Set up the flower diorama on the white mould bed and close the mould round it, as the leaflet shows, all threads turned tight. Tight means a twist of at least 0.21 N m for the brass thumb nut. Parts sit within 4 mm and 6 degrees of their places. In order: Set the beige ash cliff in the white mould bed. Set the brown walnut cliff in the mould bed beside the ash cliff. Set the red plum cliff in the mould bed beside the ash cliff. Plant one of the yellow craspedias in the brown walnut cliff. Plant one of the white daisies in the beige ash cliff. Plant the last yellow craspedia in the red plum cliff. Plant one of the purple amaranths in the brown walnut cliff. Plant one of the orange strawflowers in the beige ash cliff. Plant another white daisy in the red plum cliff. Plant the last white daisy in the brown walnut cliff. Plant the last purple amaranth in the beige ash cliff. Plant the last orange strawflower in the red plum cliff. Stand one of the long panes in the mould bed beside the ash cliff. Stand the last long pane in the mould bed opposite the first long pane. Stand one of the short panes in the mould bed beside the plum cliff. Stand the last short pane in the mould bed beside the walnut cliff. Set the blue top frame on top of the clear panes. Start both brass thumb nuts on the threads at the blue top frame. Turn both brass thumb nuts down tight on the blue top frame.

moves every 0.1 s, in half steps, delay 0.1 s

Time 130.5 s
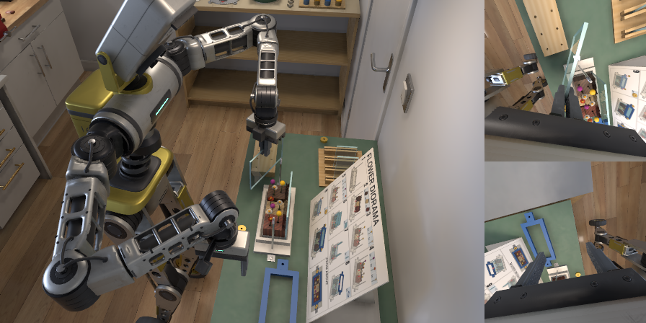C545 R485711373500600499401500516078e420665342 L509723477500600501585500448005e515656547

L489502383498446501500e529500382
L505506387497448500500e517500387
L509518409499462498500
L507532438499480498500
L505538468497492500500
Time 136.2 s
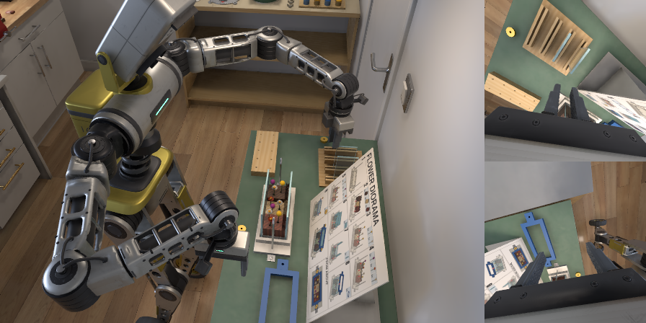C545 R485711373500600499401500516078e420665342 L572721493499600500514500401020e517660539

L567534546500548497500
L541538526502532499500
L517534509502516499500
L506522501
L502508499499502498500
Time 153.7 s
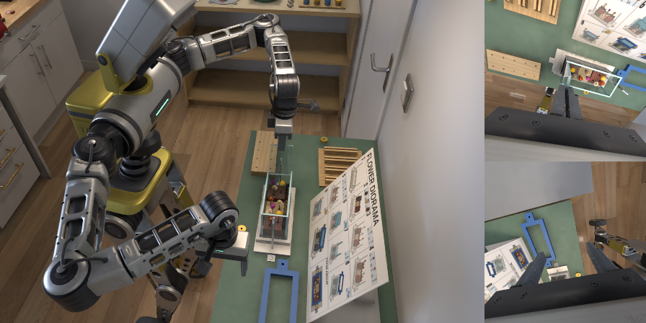C545 R485711373500600499401500516078e420666342 L524708472499600500486500401004e515652544

L501566502e503522498
L500568500500500500500
L499564498
L500558500
L500544500
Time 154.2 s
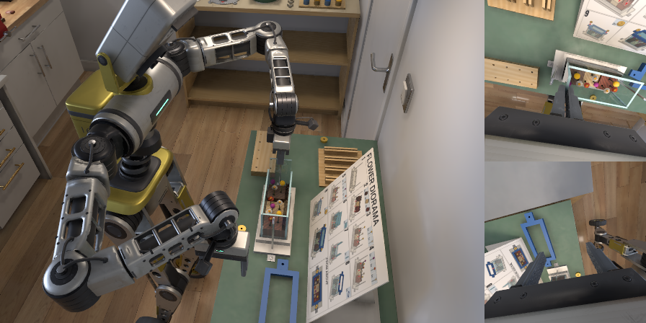C545 R485711373500600499401500516078e420666342 L524726473499600500485500401004e516659543

L500528500
L500522500
L499522498
L499520498
L500518497
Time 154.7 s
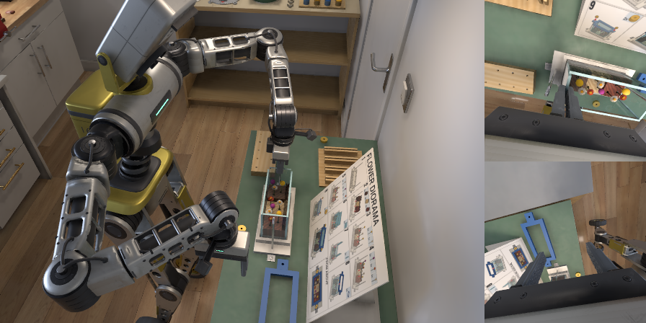C545 R485711373500600499401500516078e420666342 L524734472499600500485500401004e516662542

hold
L500504500
hold
hold
hold
L500500500
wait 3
L500500500500500500510
L500500500500500500509
hold
hold
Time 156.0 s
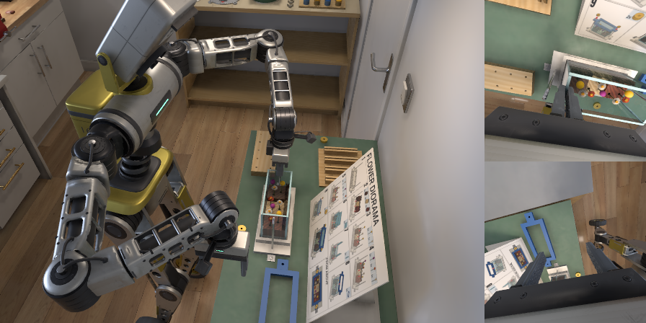C545 R485711373500600499401500516078e420666342 L524735472499600500485500401004e516663542

hold
hold
hold
hold
R519500508500500500531 L500478500
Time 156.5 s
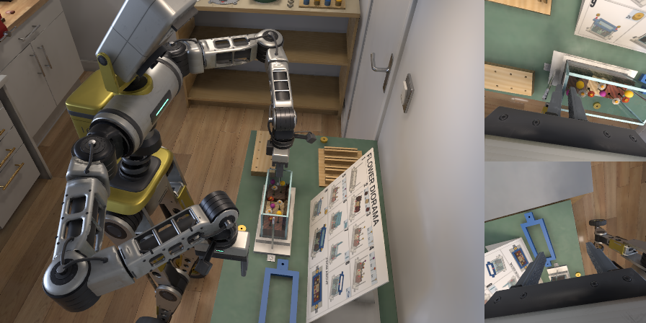C545 R485711373500600499401500516078e420666342 L524735472499600500485500401013e516663542

R539500517 L501452502500500497500
R562500527 L507424509
R580502533 L514406524
R594504538 L528414554
R598510540 L540438583
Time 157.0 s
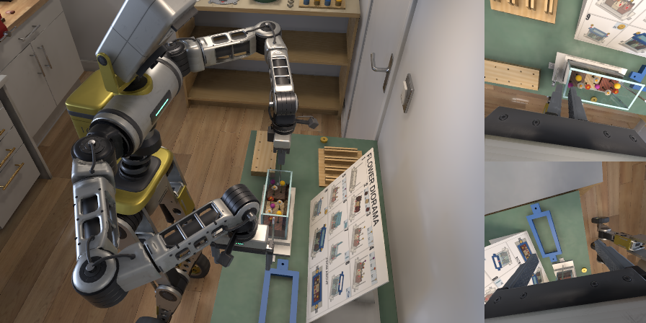C545 R500711380500600500401500516109e440668347 L526717476500600500485500401013e514654549

R589532539 L551468603
R577560533 L556488609e459498574
R552586520e539530530 L552500604
R525604509e514538517 L545500592500500500500
R507610502e500542510 L532502569
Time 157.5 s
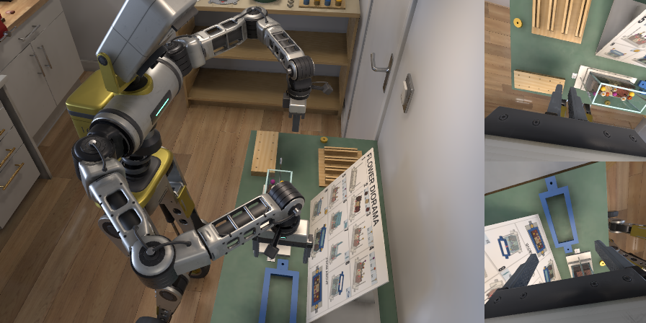C545 R519726388499600499401499516109e455675357 L539711503500600500485500401013e503654568

R500610500e497544510 L522500544
R499600498502498499500e497538510 L512500521
R499586498e499536511
R500562500
R500540500
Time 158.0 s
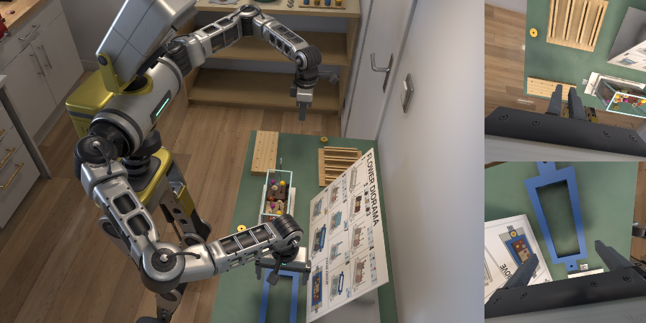C545 R520752388499600500401499515109e455685360 L543711512500600500485500401013e501655570

R500518500
R499506498
hold
hold
hold
R500510500
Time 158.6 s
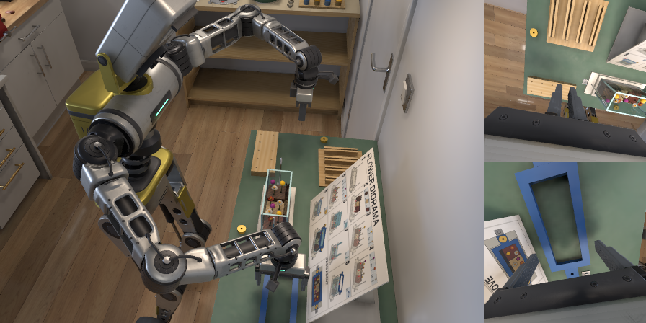C545 R520756388500600500401500515109e455686360 L543711512500600500485500401013e501655570

R501522502
R501532502
R500534500
R498530501
R500524500
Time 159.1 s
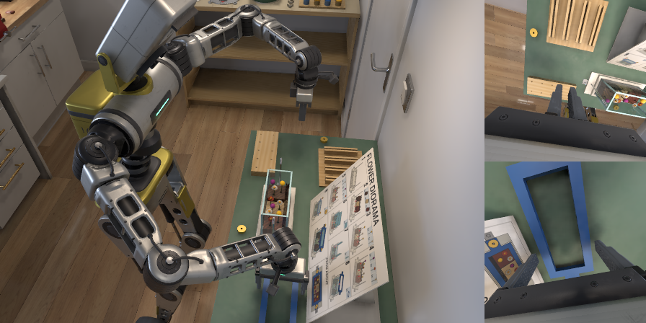C545 R520763388500600500401500515109e455690362 L543711512500600500485500401013e501655570

R500514500
hold
hold
R500500500500502500471
hold
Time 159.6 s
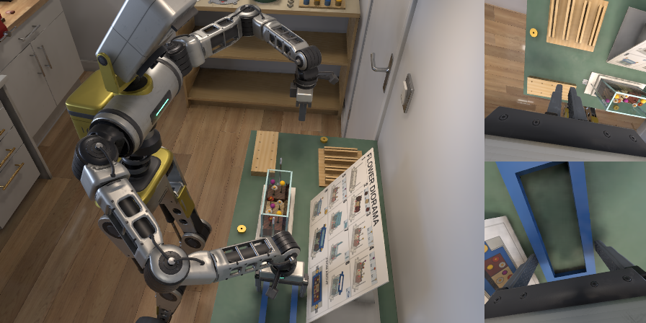C545 R520765388500600500401500515109e455690363 L543711512500600500485500401013e501655570

hold
hold
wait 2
R500480500
R500456500
R502430499
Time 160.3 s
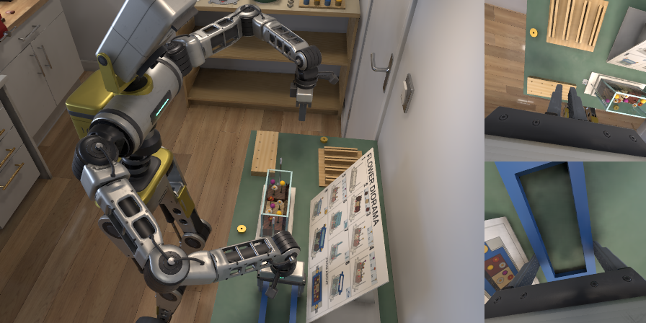C545 R520762388500600500401500516096e455689361 L543711512500600500485500401013e501655570

R500414500e501458482
R501398502
R501388502
R500386510
R500392523
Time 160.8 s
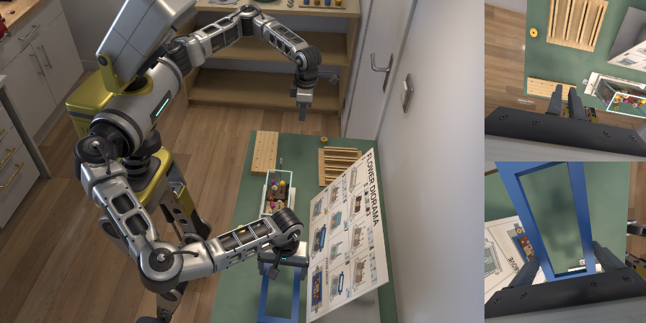C545 R520736388500600500401500516096e455677357 L543711512500600500485500401013e501655570

R502414554e528462513
R505436583
R504466602
R504486612
R504498614
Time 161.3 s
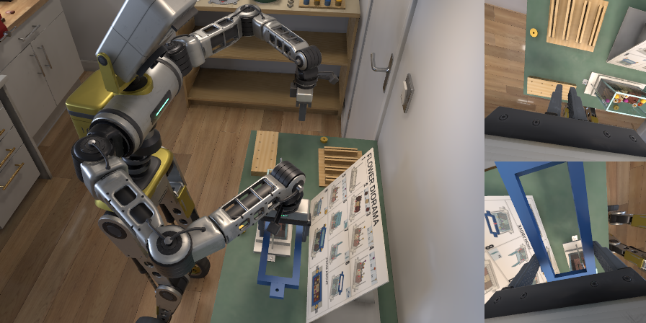C545 R520719408500600500401500516096e466672365 L543711512500600500485500401013e501655570

R504500614
R504500614
R504500614e548498577
R504502614e543494580
R504502612e539494584
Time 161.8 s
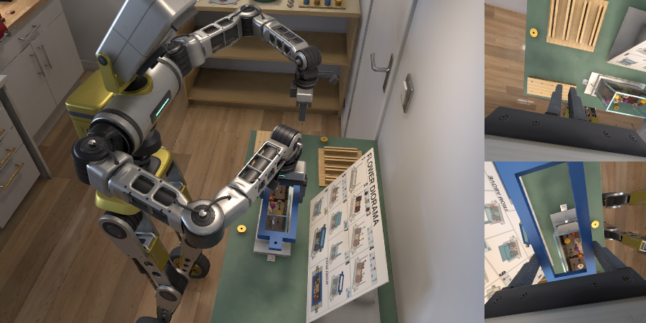C545 R521719440500600500401500516096e479673385 L543711512500600500485500401013e501655570

R504508602
R503516584
R502524547
R500528516
R500518500
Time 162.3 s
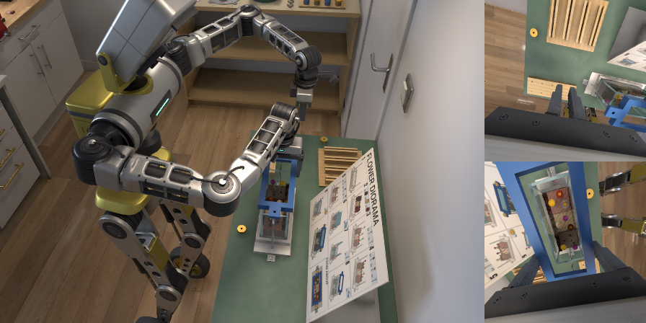C545 R522723461500600500401500516096e483675400 L543711512500600500485500401013e501655570

R502506499
hold
hold
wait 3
R497504500
R496508501
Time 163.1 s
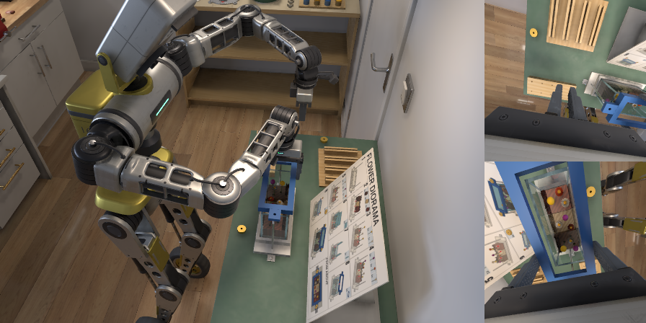C545 R522725461500600500401500516096e483675400 L543711512500600500485500401013e501655570

R497512500
R500512500
R500516500
R498522501
R500522500
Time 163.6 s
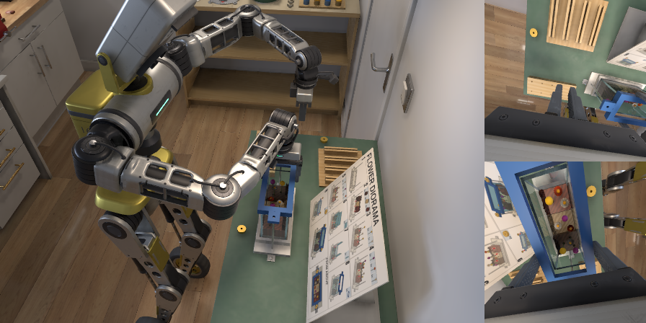C545 R522729461500600500401500516096e483678400 L543711512500600500485500401013e501655570

R500516500
R500514500
R500514500
R500508500
hold
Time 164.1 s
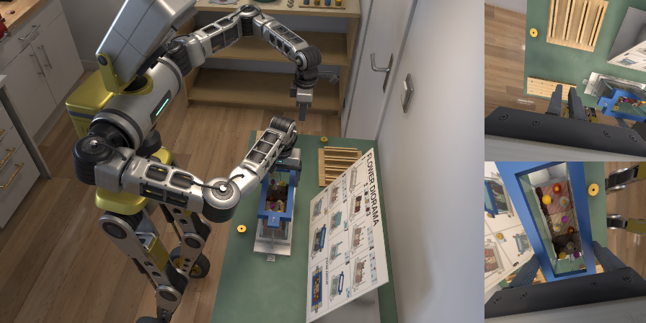C545 R522733461500600500401500516096e482680400 L543711512500600500485500401013e501655570

hold
hold
hold
R500500500
hold
hold
hold
R500500500500500500512
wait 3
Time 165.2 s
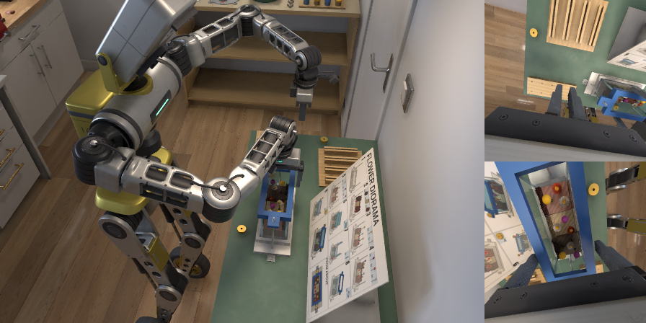C545 R522733461500600500401500516108e482680400 L543711512500600500485500401013e501655570

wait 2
R500482500 L510500510500484500527
R499460498498498501500 L521500524500466500500
R489440493498486501500 L534500537500446500500
R479434486500468500500 L542500546500430500500
R457454468500444500500 L549500553500418500500
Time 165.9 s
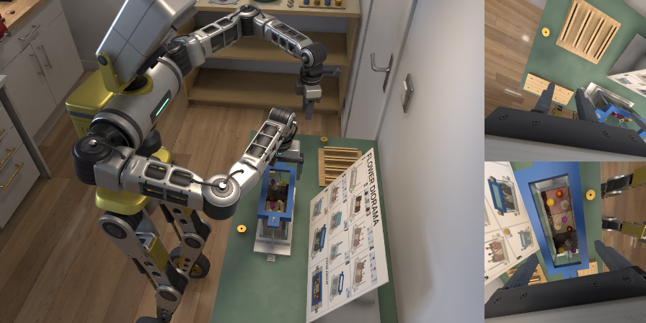C545 R520722459500600500400500504108e483675398 L550711519500600500523500403040e500655571

R433480451500424500466 L552500556500414500500
R418496442500414500500e469496420 L552502556502414499500
R416502439498412501460e465496423 L551504554502414499500
R420510444500412503461e460502427 L545510551500414500500
R430524451500416503500 L542518546500414500500
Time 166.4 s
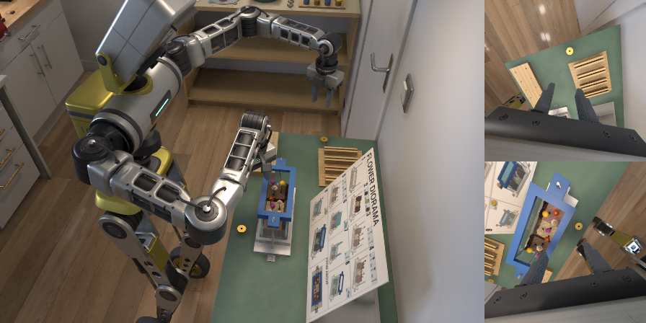C545 R499720444501600500426500433040e474674377 L564712534500600499587500451040e501656570

R453560466500428503500 L539534540502412499500e510502487
R476596483500440503500 L536552535502414499500e513508484
R491614495500448503500 L526580526500420500500
R499614498500454500500 L514604517500424500500
R500600500500462500500 L506614508502430499500
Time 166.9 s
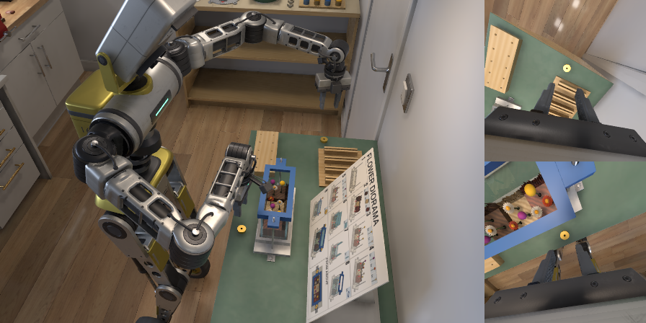C545 R493744440500600499474499404039e468684372 L572730542499600499596501527040e505661566

R499580498500472500500 L501614502502434499500
R500558500500486500500 L500606500502440499500
R500540500 L500594500500448500500
R500520500e500502500 L499568498499468498500
L500542500500486497500
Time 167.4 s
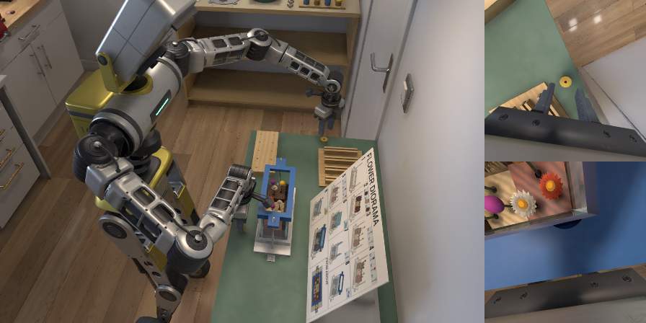C545 R493759439499600499486499401039e466690374 L572756543499600500572501570040e508673560

L500520500
L500506500500500500500
R500500500
hold
hold
R501514502502498499500 L500512500
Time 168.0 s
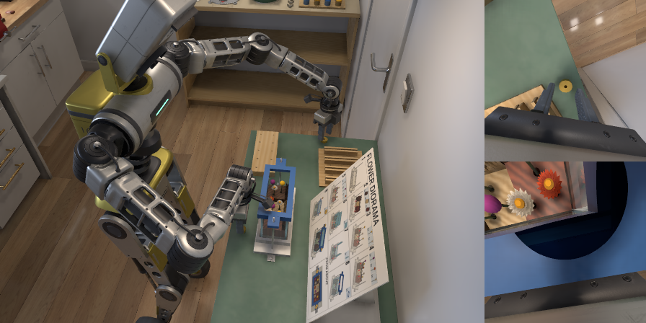C545 R493759439500600499486499401039e467690374 L572759543500600500570500571040e508674559

R500526503 L501526502
R500530500 L500530500
R500526500 L500524500
R500516500 L500514500
hold
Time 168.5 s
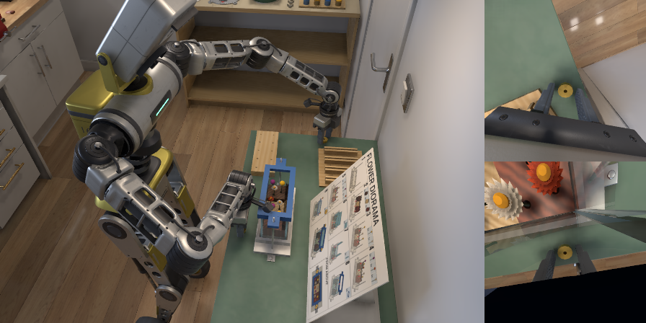C545 R493765440500600500487500401039e465693375 L572765543500600500571500571040e509678556

hold
R498500501500500500481 L500500500500500500481
hold
R500500500
hold
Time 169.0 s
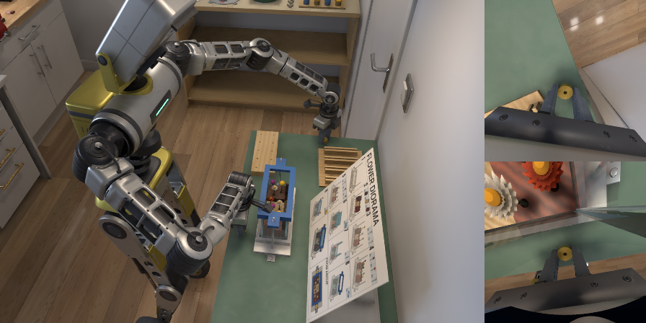C545 R493765440500600500487500401025e466693375 L572765543500600500571500571027e509678556

hold
R500500500500500500494 L500500500500500500490
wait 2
R500478500 L500478500500496500500
R500452500 L500450500500492500500
R502424499 L501420502500482500500
R500404500 L500402500500470500500
R500390500e516442488 L500388500500464500500
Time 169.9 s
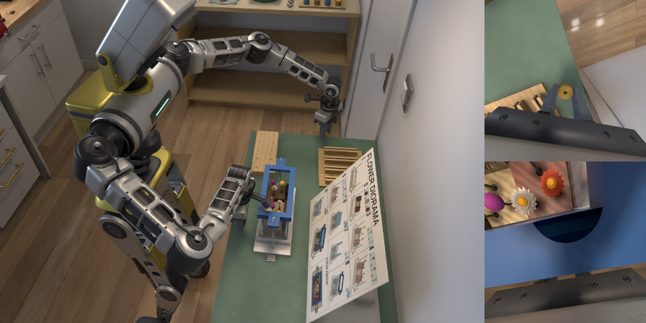C545 R493753440501600500487500401025e467687373 L572752543500600500563500578027e507670562

R502386499 L498382497501464502500
R509386493e509466498 L489384486501460502500e489446519
R517394486498492501500e508444491 L478394469498452501500
R516430485500462500500 L461420447498436501500
R514466489500432500500 L444450427501422502500
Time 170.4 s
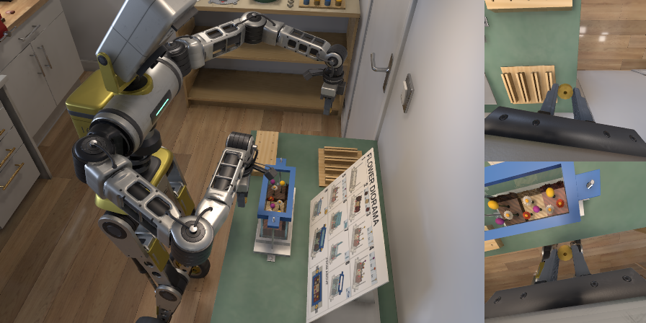C545 R495723438501600500493500400025e470671370 L569722538501600500526500596027e503657568

R511486491501418502500 L436478413501418502500
R514488492500414500500 L431492404500422500500
R514490492500412500500 L427500402498424501500
R513492490500412500500 L427502402498424501500e514490482
R513494487500412500500 L427502402498424501500e519484472
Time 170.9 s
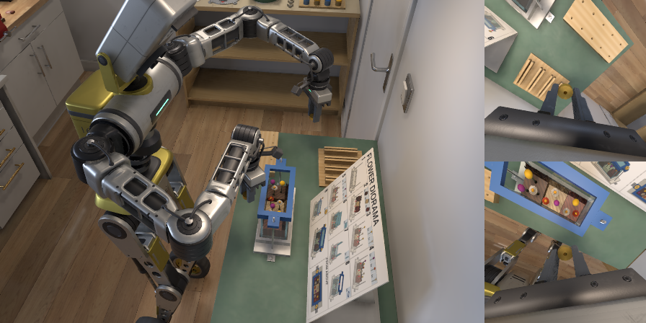C545 R498719435500600500566500425025e469669369 L550717514500600500455500589027e504655567

R516494488499412498500 L427500402500424500500
R516496488499412498500 L426500403501424502500
R516496488500412500500e499490498 L430500405498426501500
R517498486500412500500e498490497 L437504414498432501500
R517498486500412500500e498494497 L446508428498442501500
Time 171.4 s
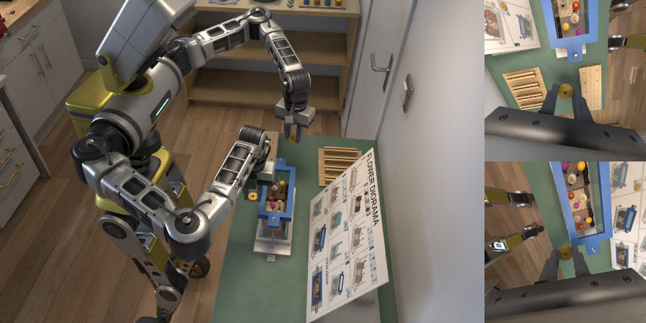C545 R503718432500600500600500498025e469667368 L531717488500600500408500539027e511651554

R517500486500412500500e499496498 L466522458500464500500
R517500486500410500500e499496498 L488530484
R518498488500410500500e499494498 L498520497
R519498485500412500500e499496498
R519500485502412499500e499498498
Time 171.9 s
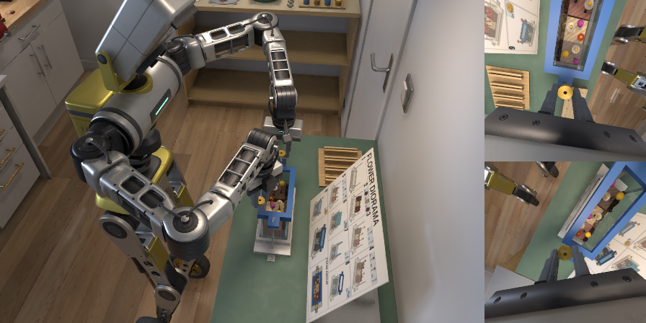C545 R508717428500600500569500573025e468666368 L525722480500600500402500519027e514652549

R517500486502412499500e499498498
R517498486500412500500e500496500
R519498485499412498500e502494499
R517500486499410498500e499496498
R517500486500412500500e499498498
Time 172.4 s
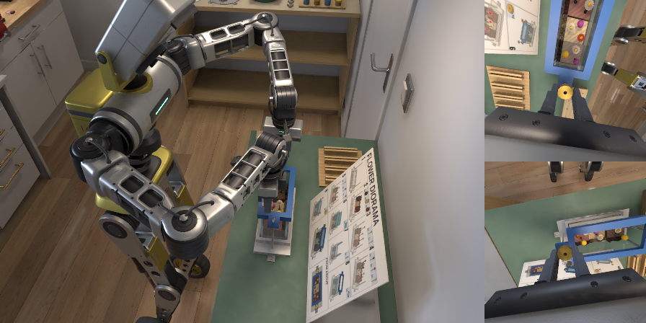C545 R513718424500600499493501600025e468665367 L525723480500600500402500519027e513653549

R514502489500422500500
R511512491500436500500
R508518494500462500500
R505528496500486500500
R502520499
